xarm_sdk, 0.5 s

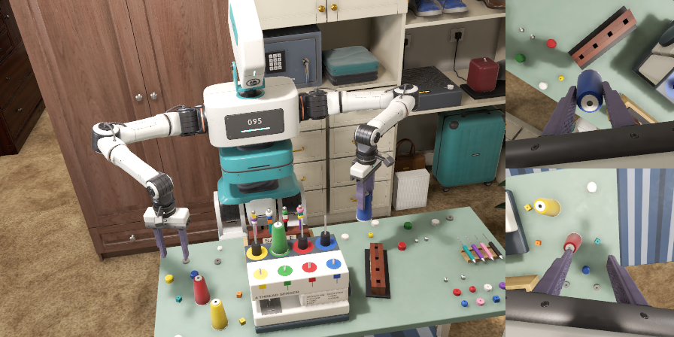R 466 -313 232, 1 0 -100, -27 -96 0, 61. L 360 331 249, 0 0 -100, 70 -71 0, 44. Base. Camera 1663 -105 1270, -84 5 -54, 11 99 -9
right.set_servo_cartesian([465.5, -313.3, 231.6, 179.8, -0.4, -15.5])
right.set_gripper_position(408)
left.set_servo_cartesian([359.8, 331.5, 249.0, -179.8, -0.2, 44.8])
left.set_gripper_position(291)
base.move(0.0, 0.0, 0.0)

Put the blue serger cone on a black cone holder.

right.set_servo_cartesian([465.4, -313.5, 231.8, 179.9, -0.4, -15.5])
left.set_servo_cartesian([409.7, 257.9, 336.9, -179.9, -0.1, 44.8])
left.set_gripper_position(239)
